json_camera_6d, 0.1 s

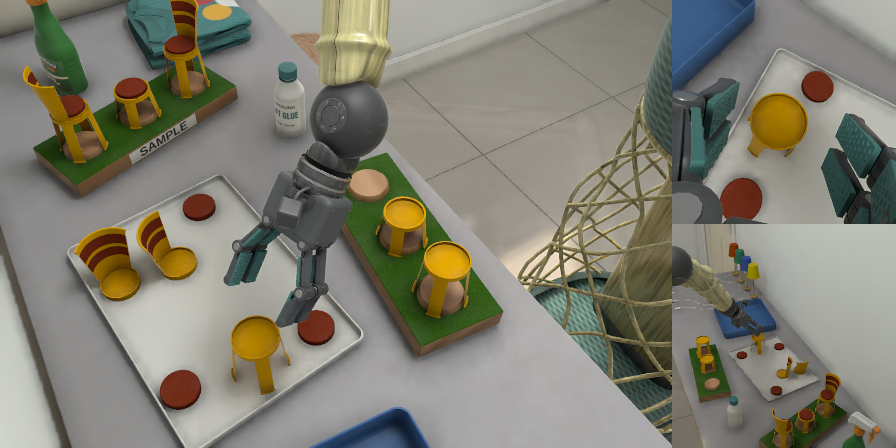R -82 83 766, -42 86 29, -75 -51 43, 76. Base. Camera 797, 0 -64 -77
{"arm": {"position": [-0.082, 0.083, 0.766], "rotation": [-0.514, 0.038, -0.857, -0.750, -0.506, 0.427], "gripper": 0.076}, "base": [0.000, 0.000, 0.000]}

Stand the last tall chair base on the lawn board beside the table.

{"arm": {"position": [-0.083, 0.087, 0.768], "rotation": [-0.514, 0.037, -0.857, -0.749, -0.506, 0.427], "gripper": 0.076}, "base": [0.000, 0.000, 0.000]}
